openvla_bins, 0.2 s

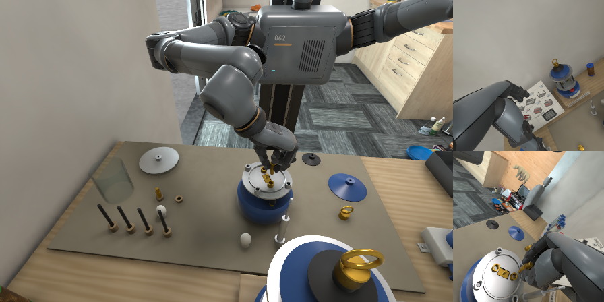R 110 30 524, 5 75 66, 100 -8 2, 5, tips 17 34 123, 25 59 125, 6 53 124, -14 43 56. L 325 -167 274, 2 74 67, 8 -67 74, 96, tips 17 13 122, 29 -106 123, 6 -107 125, -18 -107 121. Base. Camera 562, -2 -75 -66

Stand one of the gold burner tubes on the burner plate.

130 133 132 128 128 128 0 128 129 128 128 127 128 128 128 128 128 128 128 128 128 128 128 128 128 255 128 128 128 128 128 128 128 128 128 128 128 128 128 128 128
